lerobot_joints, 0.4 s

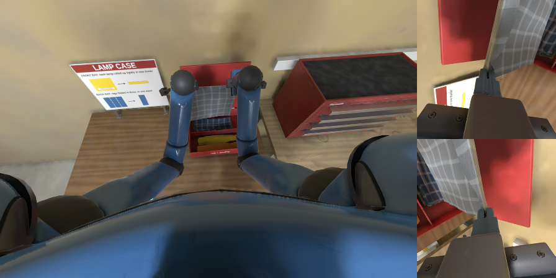R joints -7 24 127 -5 -107 -86, 600 -173 370, 69 1 -72, 72 -1 69, 2. L joints -26 28 118 -18 -105 -75, 602 30 369, 69 0 -73, -73 0 -69, 2. Torso joints 748. Base. Head -6 63. Camera 94 -11 834, 45 -4 -89, -10 -99 0
{"right_j1.pos": -7.0, "right_j2.pos": 23.5, "right_j3.pos": 126.9, "right_j4.pos": -4.6, "right_j5.pos": -106.8, "right_j6.pos": -86.1, "right_grip.pos": 2, "left_j1.pos": -26.2, "left_j2.pos": 27.8, "left_j3.pos": 118.3, "left_j4.pos": -17.9, "left_j5.pos": -104.9, "left_j6.pos": -75.3, "left_grip.pos": 2, "t1.pos": 747.8, "forward.pos": 0.0, "left.pos": 0.0, "turn_left.pos": 0.0, "pan.pos": -5.8, "tilt.pos": 62.9}

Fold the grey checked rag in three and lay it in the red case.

{"right_j1.pos": -6.9, "right_j2.pos": 23.6, "right_j3.pos": 126.6, "right_j4.pos": -4.8, "right_j5.pos": -106.5, "right_j6.pos": -86.3, "right_grip.pos": 3, "left_j1.pos": -26.2, "left_j2.pos": 27.8, "left_j3.pos": 118.2, "left_j4.pos": -18.1, "left_j5.pos": -104.8, "left_j6.pos": -75.2, "left_grip.pos": 2, "t1.pos": 747.8, "forward.pos": -0.1, "left.pos": 0.5, "turn_left.pos": 0.1, "pan.pos": -5.9, "tilt.pos": 62.9}
